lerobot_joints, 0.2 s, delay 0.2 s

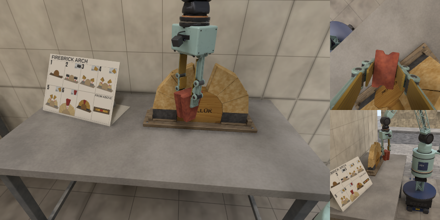R joints 50 20 124 2 37 -94, 401 -437 208, 0 3 -100, 67 -75 -2, 54. Torso joints 20. Camera 432 149 514, 8 -84 -53, -100 -9 0
{"j1.pos": 50.5, "j2.pos": 20.4, "j3.pos": 123.8, "j4.pos": 2.2, "j5.pos": 37.0, "j6.pos": -94.0, "grip.pos": 31, "t1.pos": 20.0}

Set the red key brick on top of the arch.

{"j1.pos": 56.2, "j2.pos": 15.3, "j3.pos": 118.6, "j4.pos": 1.3, "j5.pos": 48.1, "j6.pos": -80.7, "grip.pos": 23, "t1.pos": 20.1}
